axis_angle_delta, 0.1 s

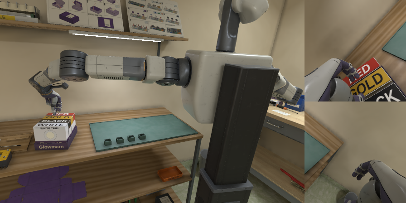R 518 -258 225, 9 2 -100, 96 26 9, 55, tips 15 11 124, 23 82 125, 6 82 126, -10 40 66, -21 39 60. L 392 755 174, 1 0 -100, -100 2 -1, 36, tips 15 -21 125, 24 -72 125, 6 -72 125, -10 -40 66, -21 -39 60. Camera -603 414 564, 93 -19 -31, -18 -98 7

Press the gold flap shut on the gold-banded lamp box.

right position: -0.1 -0.1 0.0; rotation: 0.49 -0.84 0.24 0.1; gripper: 5.5; thumb: 0.0 0.0 0.0; index: 0.0 0.0 0.0; middle: 0.0 0.0 0.0; ring: 0.0 0.0 0.0; little: 0.1 0.0 0.0
left position: -6.7 1.0 1.9; rotation: -0.04 -0.96 0.29 0.2; gripper: 3.5; thumb: 0.0 0.0 0.0; middle: 0.0 0.1 0.0; ring: 0.0 0.0 0.0; little: 0.0 0.0 0.0
